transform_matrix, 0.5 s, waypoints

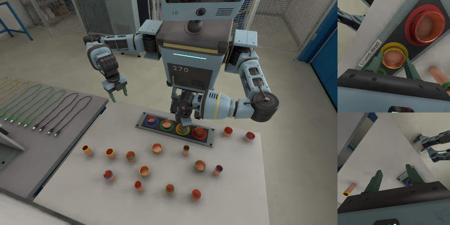R 366 -332 148, -1 0 -100, -87 49 1, 65. L 383 44 33, 0 -1 -100, 87 49 0, 57. Base. Camera 876 118 727, -63 -20 -75, -30 95 0
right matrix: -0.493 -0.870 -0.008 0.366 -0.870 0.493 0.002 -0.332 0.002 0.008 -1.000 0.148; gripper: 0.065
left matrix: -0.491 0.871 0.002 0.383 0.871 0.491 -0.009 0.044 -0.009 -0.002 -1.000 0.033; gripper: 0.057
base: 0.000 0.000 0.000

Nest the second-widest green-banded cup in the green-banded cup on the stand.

right matrix: -0.494 -0.870 -0.008 0.366 -0.870 0.494 0.002 -0.332 0.002 0.008 -1.000 0.148
left matrix: -0.491 0.871 0.002 0.383 0.871 0.491 -0.009 0.044 -0.009 -0.002 -1.000 0.040; gripper: 0.073
